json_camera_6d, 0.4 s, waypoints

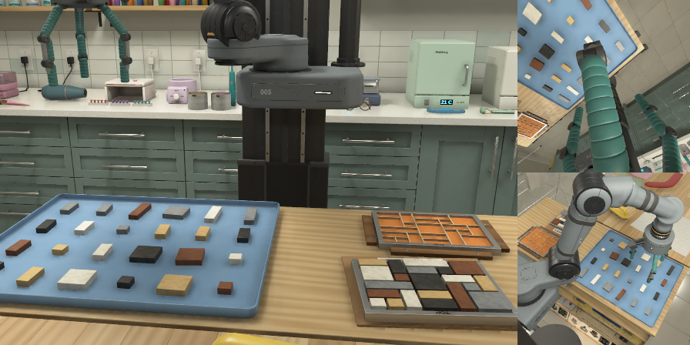R -322 -171 963, 0 95 30, -99 -3 12, 128. Base. Camera 406, 0 -95 -30
{"arm": {"position": [-0.322, -0.171, 0.963], "rotation": [-0.125, 0.297, -0.947, -0.992, -0.034, 0.120], "gripper": 0.128}, "base": [0.000, 0.000, 0.000]}

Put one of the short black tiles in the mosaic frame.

{"arm": {"position": [-0.322, -0.171, 0.963], "rotation": [-0.125, 0.297, -0.947, -0.992, -0.034, 0.120], "gripper": 0.128}, "base": [0.000, -0.012, 0.000]}
